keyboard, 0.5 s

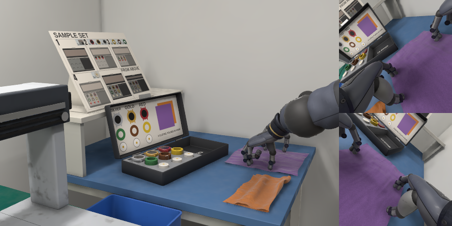R 414 417 1345, -4 100 -6, -93 -2 37, 56, tips 15 11 124, 24 82 125, 6 82 125, -10 40 67, -21 39 59. L 310 417 1162, 3 100 7, 79 2 -61, 57, tips 15 -11 124, 24 -82 125, 6 -83 125, -10 -40 67, -21 -39 60. Base. Camera 432, 0 20 98, 100 0 0

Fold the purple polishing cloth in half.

R> x18 thumb 0 7 0 index 0 -8 0 middle 0 -8 0 L> x16 thumb 0 -5 0 index 0 8 0 middle 0 8 0
